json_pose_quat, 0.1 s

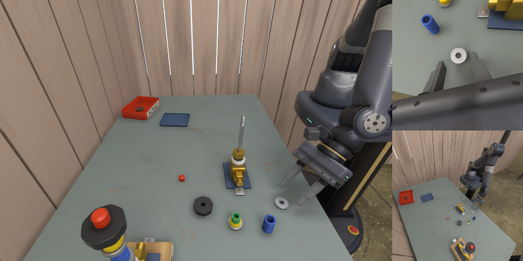R 346 391 38, 59 25 -77, 40 -92 1, 46. Base. Camera 567 711 444, 4 -83 -56, -100 -2 -3
{"arm": {"position": [0.346, 0.391, 0.038], "rotation": [0.066, -0.921, -0.194, -0.332], "gripper": 0.046}, "base": [0.000, 0.000, 0.000]}

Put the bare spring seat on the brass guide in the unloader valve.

{"arm": {"position": [0.349, 0.391, 0.036], "rotation": [0.067, -0.921, -0.191, -0.333]}}
